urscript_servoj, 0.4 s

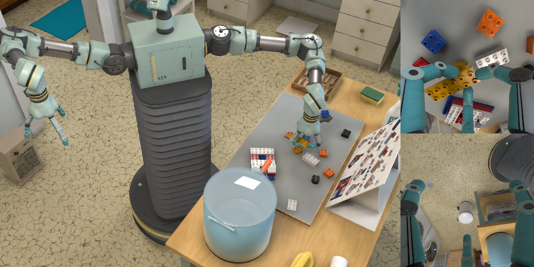R joints 7 114 8 109 -102 118 71, 321 -477 340, 0 0 -100, 0 100 0, 142, tips 0 -82 147, 71 41 147, -71 41 147. L joints 76 75 -85 102 -125 97 30, 420 468 70, 0 0 -100, 84 54 0, 32, tips 0 23 132, 22 -11 133, -22 -11 132. Torso joints 405. Base. Camera 1474 -262 1426, -66 18 -73, 28 96 -1
servoj([0.1257, 1.9919, 0.1348, 1.8995, -1.7771, 2.0569, 1.2354]) # right
rq_move(0) # right
set_thumb([0.000, -0.082, 0.147]) # right
set_index([0.071, 0.041, 0.147]) # right
set_middle([-0.071, 0.041, 0.147]) # right
servoj([1.3183, 1.3176, -1.4911, 1.7724, -2.1880, 1.7014, 0.5157]) # left
rq_move(198) # left
set_thumb([0.000, 0.023, 0.132]) # left
set_index([0.022, -0.011, 0.133]) # left
set_middle([-0.022, -0.011, 0.132]) # left
set_torso([0.405])
set_base([0.000, 0.000, 0.0000])

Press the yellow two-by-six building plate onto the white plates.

servoj([0.1268, 1.9950, 0.1357, 1.8966, -1.7748, 2.0593, 1.2317]) # right
servoj([1.4202, 1.1584, -1.5898, 1.9337, -2.2120, 1.7246, 0.2562]) # left
rq_move(225) # left
set_thumb([0.000, 0.021, 0.130]) # left
set_index([0.013, -0.009, 0.128]) # left
set_middle([-0.013, -0.010, 0.128]) # left
set_torso([0.403])
set_base([0.000, 0.000, -0.0003])
